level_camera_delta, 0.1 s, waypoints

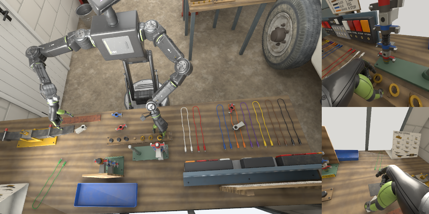R -698 959 351, 38 90 -23, -51 0 -86, 55, tips 15 -1 124, 15 95 125, 7 43 74, -10 40 66, -21 39 59. L -136 1118 296, -27 89 -36, -80 0 60, 32, tips 15 -15 124, 15 -80 125, 7 -44 74, -10 -41 66, -21 -39 59. Base. Camera 1167, -10 91 41, 99 11 0

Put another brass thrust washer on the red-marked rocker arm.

R501500500500500500500t500500500i500500500m500500500r500500500l500500500 L510496493500501500499t500499500i500500500m500500499r500500499l500500500 B500500500
